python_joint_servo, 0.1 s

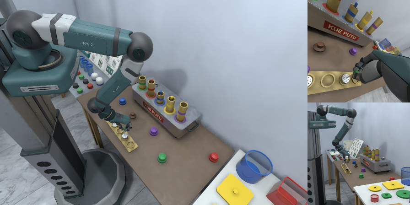R joints 8 91 129 -77 0, 311 -20 107, 0 0 -100, 99 -14 0, 4, tips 15 38 124, 25 57 126, 7 56 125. Torso joints 931. Camera 330 -589 900, 17 68 -72, 98 -18 6
arm.servo_j([0.141, 1.590, 2.253, -1.345, 0.000])
arm.gripper.move(0.004)
arm.move_thumb(0.015, 0.038, 0.124)
arm.move_index(0.025, 0.057, 0.126)
arm.move_middle(0.007, 0.056, 0.125)
torso.move(0.931)

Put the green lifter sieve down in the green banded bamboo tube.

arm.servo_j([0.074, 1.487, 2.341, -1.330, -0.002])
arm.gripper.move(0.000)
arm.move_thumb(0.016, 0.048, 0.121)
arm.move_index(0.023, 0.050, 0.124)
arm.move_middle(0.007, 0.053, 0.123)
